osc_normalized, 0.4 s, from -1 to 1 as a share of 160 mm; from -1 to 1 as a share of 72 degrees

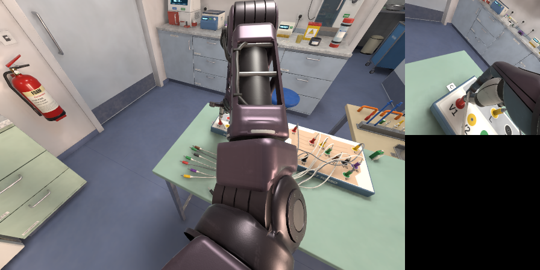R 329 -585 934, 14 5 -99, 48 -88 3, 0, tips 13 34 105, 14 46 106, 5 36 60, -8 34 53, -17 33 48. Base. Head -56 48. Camera 90 -63 1414, 37 -56 -74, -83 -55 0

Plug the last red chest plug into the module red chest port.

[0.002, -0.004, -0.008, 0.000, 0.000, 0.000, 1.00, -0.007, -0.063, 0.030, -0.014, 0.062, 0.031, 0.000, 0.000, -0.006, 0.001, 0.006, -0.003, -0.002, 0.006, -0.003, 0.000, 0.000, 0.000, 0.000, 0.000]
